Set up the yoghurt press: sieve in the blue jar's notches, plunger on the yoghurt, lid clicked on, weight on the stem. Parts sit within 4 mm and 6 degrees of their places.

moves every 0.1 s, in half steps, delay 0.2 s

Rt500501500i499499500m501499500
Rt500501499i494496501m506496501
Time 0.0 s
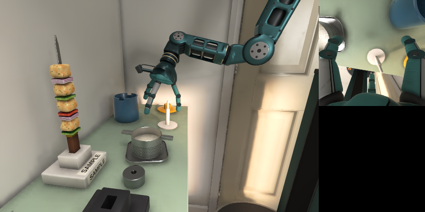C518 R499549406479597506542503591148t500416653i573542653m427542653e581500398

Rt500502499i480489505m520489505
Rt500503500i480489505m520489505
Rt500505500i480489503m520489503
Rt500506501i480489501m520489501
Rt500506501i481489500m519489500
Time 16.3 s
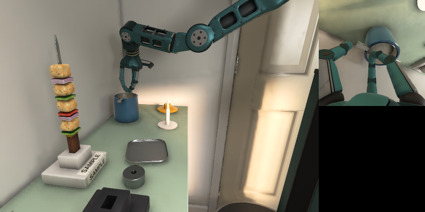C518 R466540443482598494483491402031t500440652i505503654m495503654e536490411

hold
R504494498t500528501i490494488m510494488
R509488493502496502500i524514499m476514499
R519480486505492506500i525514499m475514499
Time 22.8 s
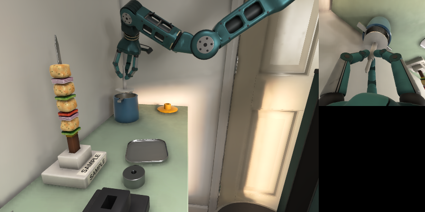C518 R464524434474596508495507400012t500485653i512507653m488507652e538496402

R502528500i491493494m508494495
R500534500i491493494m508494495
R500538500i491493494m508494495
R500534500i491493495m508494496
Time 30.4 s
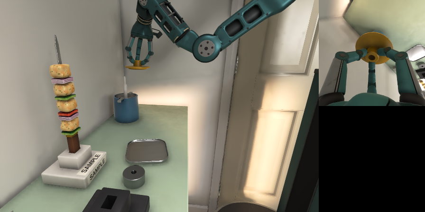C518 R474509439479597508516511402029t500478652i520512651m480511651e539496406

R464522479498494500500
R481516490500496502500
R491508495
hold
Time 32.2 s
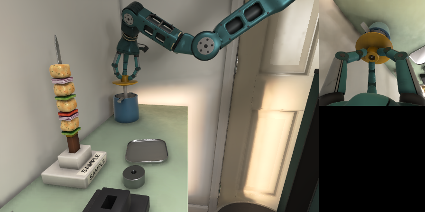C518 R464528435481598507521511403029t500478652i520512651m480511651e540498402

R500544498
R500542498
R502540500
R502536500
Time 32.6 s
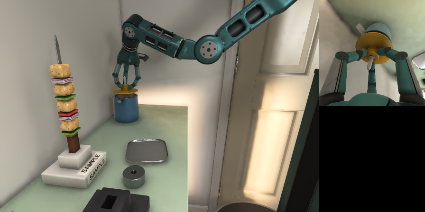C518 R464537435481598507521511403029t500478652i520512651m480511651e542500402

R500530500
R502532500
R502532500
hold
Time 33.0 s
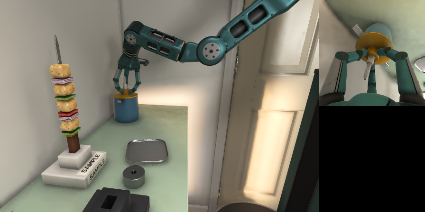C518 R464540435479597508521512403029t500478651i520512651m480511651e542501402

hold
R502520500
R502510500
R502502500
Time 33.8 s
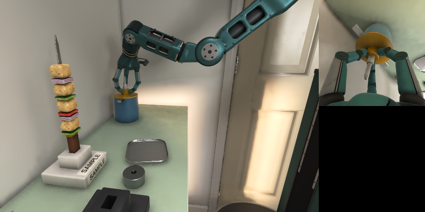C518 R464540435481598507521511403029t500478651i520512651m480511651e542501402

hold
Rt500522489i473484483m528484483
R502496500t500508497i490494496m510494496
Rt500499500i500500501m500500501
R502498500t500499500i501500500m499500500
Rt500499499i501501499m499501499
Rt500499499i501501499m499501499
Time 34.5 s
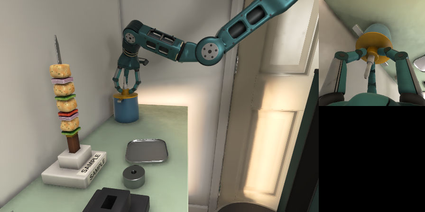C518 R464539435481598507521511403034t500475652i522513652m478513653e542501402

R500498500t500495499i505503499m496502499
R500484500t500487501i510506501m489506500
R500466500t500483501i514508501m486508500
R500442500t500484501i514508501m486508501
R502420498
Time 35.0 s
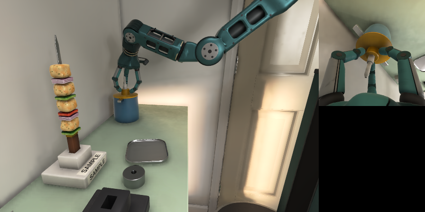C518 R464537435481598507521511403050t500467652i529516652m471517652e542500402

R506408481499502506500
R512410461497502510500
R520442432497502512500
R523476407497500510500
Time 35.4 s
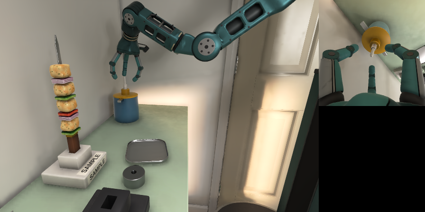C518 R465520432478597507520511403075t500454653i540523653m461523653e539497401

R522514395495500509500
R518532396495502507500
R518544398494502505500
R518546400492500505500
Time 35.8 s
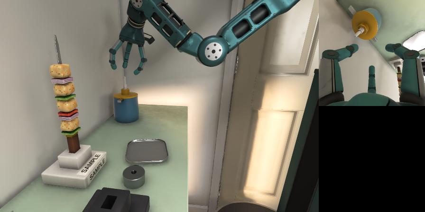C518 R469517413470595504519510402076t500454653i540523652m460523653e544504390

R521548402492500503500
R519546402492500501500
R519548402492500499500
R519548402492500499500
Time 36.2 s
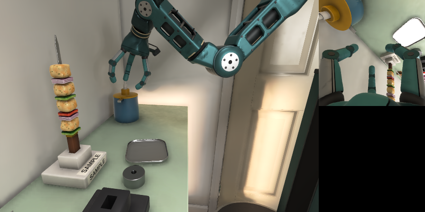C518 R473527391467594500518506402076t500454653i540523652m460523653e551509381

R519546402492500497500
R521548402493500495500
R521548402493500493500
R519546402493500493500
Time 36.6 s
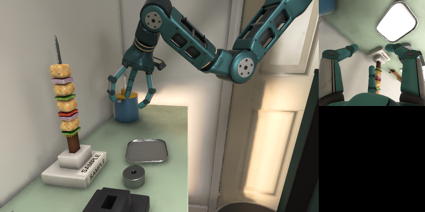C518 R477537370469595495518501402076t500454653i540523652m460523653e555511373

R517544404495500490500
R517544406497498488500
R514540416497498490500
R514532432499500492500
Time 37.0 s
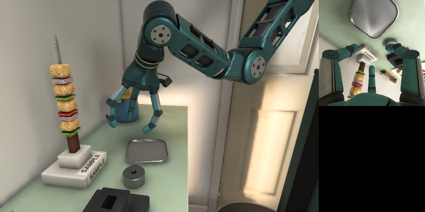C518 R482547349475596492517496402076t500454653i540523652m460523653e556508364

R510522453499500492500
R507512469
R503506486
hold
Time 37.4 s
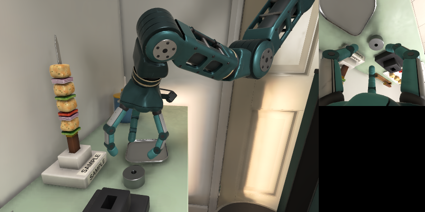C518 R484553336481598492517495402076t500454653i540523652m460523653e554504358

hold
hold
R500508500t500505500i496497500m505497500
R500516500
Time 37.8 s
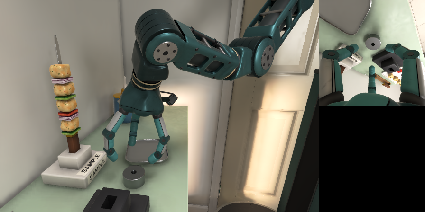C518 R484553335481598491518495402076t500454653i540523652m460523653e554504358

R500528498500500498500t500505500
R500538498t500505500i496497500m505497500
R500542500t500505500i496497500m505497500
R500542500t500505500i496497500m505497500
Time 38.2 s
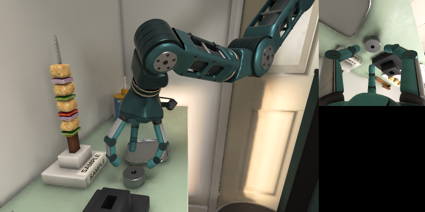C518 R484559334482598491517494402065t500460653i536521653m465520653e554504358

R500536500t500505500i495497500m505497500
R502528500t500505500i495497500m505497500
R502520500t500505500i496497500m505497500
R500514500t500505500i496497500m505497500
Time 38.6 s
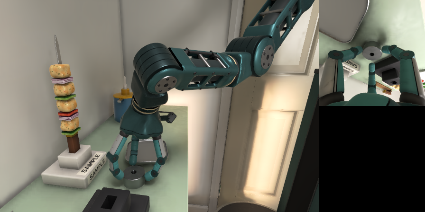C518 R484567334482598491517494402051t500466653i530517653m472516653e554504358

R500508500t500500499i495497500m501500500
Rt500512496i486492495m515491494
Rt500523490i472484485m529483484
Rt500532485i463479476m539477474
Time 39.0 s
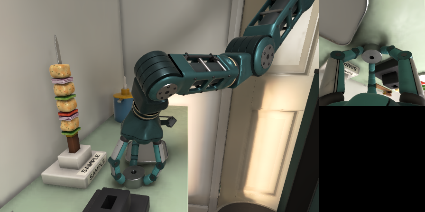C518 R484568334481598491518494402047t500468652i527516653m473516653e554504357

hold
hold
R500488502m537478475
R499474506
R488458525500496502500
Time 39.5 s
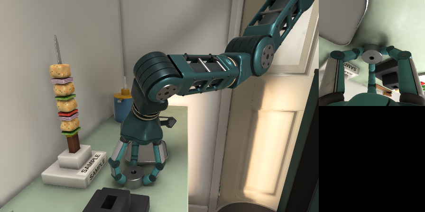C518 R484569334482598491517494402044t500470652i526515652m474515652e554504357

R480448546500492502500
R474438565500492500500
R471434575500492500500
R468434581
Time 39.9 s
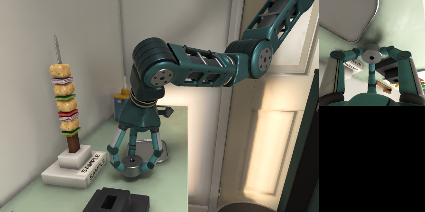C518 R482560341482598491521495402044t500470652i526515652m474515652e553506362

R468436581500496500500
R468436579
R468436579
R466436580
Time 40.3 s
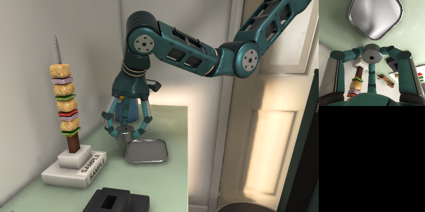C518 R475547358483598490525494403044t500470652i526515652m474515652e549505370

R468438581500504500500
R470440583500506500500
R472440585500508500500
R474442587500510502500
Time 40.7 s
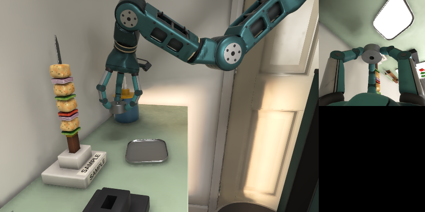C518 R468534375483598490523494403044t500470652i526515652m474515652e541500378

R478446588500510502500
R487450594500512500500
R493454597500516500500
R499462599502518500500
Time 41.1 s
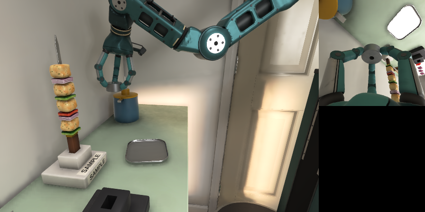C518 R463523394482598491517494402044t500470652i526515652m474515652e535493387

R506468600502518500500
R510474600500520500500
R511480595500520500500
R510494583500520500500
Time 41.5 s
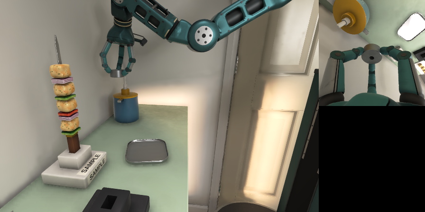C518 R463516415481598494504494400044t500470652i526515652m474515652e532488398

R507502568502516502500
R502506546502512500500
R501506528500508500500
R499502512
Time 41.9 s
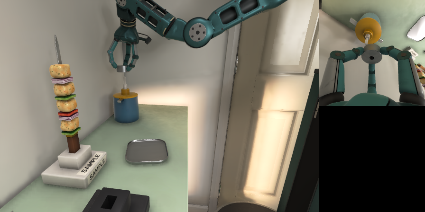C518 R464515432480598496491494401044t500470652i526515652m474515652e532486405

hold
hold
hold
hold
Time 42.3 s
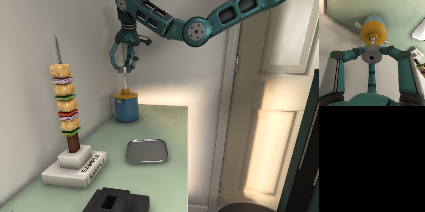C518 R464516435480598496488494401044t500470652i526515652m474515652e532486406

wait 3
R502500498502502498500
R502506498504502496500
R502516498
R502524500
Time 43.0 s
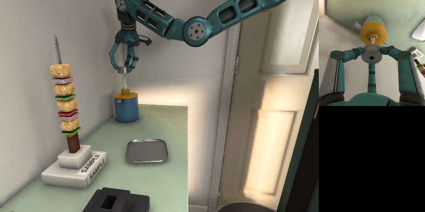C518 R464517435482598498487495401044t500470652i526515652m474515652e532486406

R502530500
R502530500
R502528500
R500526500
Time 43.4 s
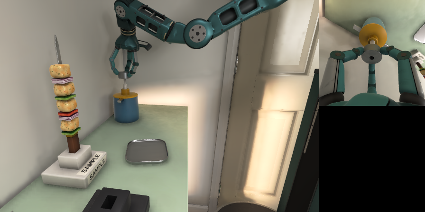C518 R464523434482598498487496401044t500470652i526515652m474515652e533488405

R500520500
R502514500
hold
R502500500
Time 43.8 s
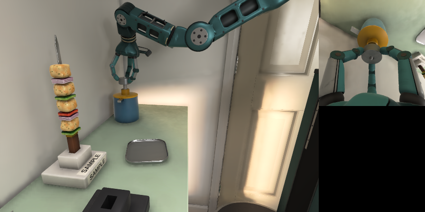C518 R464528434482598498487496401044t500470652i526515652m474515652e534490405

Rt500530486m536477475
Ri464480477m536477475
R500502500t500523490i471484484m529482483
Rt500508497i489494496m511493496
R500500500t500499500i500500501m500500501
Rt500499500i501501500m499500500
R500500500t500499500i501501500m499501500
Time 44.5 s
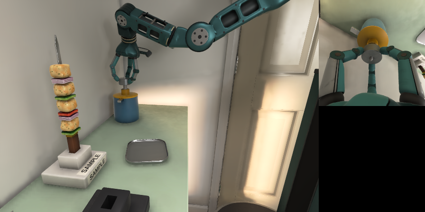C518 R464528434482598498487496401048t500468652i528516653m473516653e534490405

Rt500498499i501501499m499501499
R500498500t500495500i505503500m495503500
R500488500t500488500i510506500m488507499
R500472500t500484501i514508500m486508500
R502452502502500502500t500482501i515509500m485509500
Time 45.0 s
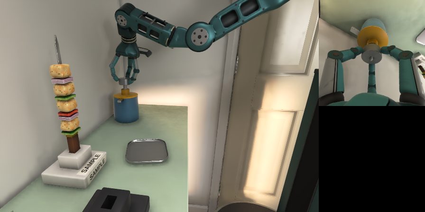C518 R464528434482598498487496401055t500464652i531518652m469518653e534490405

R509438505504502504500t500486500i513508500m487507500
R528438521507506509500t500492500
R550448541509510513500
R563478554511514513500
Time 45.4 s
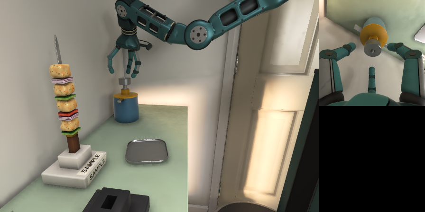C518 R465517435479598501486498401094t500444653i548527652m452528653e534489406

R564504556511516511500
R555516549509516507500
R544514538507514505500
R531510525506510503500
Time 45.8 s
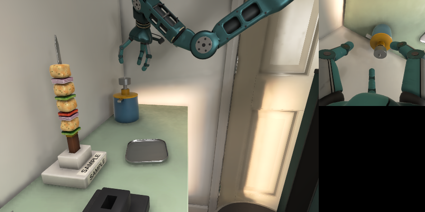C518 R478514447471595511476503403099t500442653i550529652m450529652e543499409

R520508516504508502500
R509504507
hold
hold
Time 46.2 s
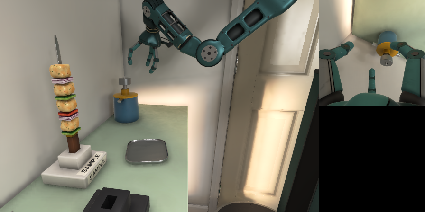C518 R484516452469594516469506405099t500442653i550529652m450529652e546503410

hold
hold
hold
hold
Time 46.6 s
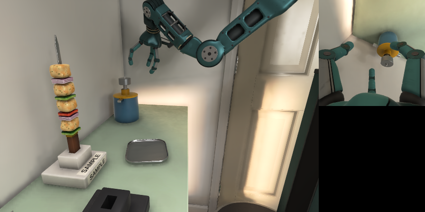C518 R484516452470594516469506405099t500442653i550529652m450529652e546503410

hold
hold
hold
hold
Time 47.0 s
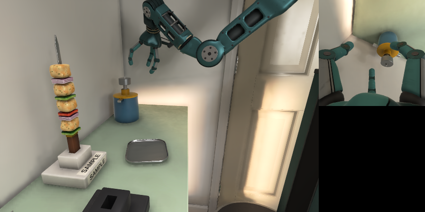C518 R484516452470594516469506405099t500442653i550529652m450529652e546503410

done
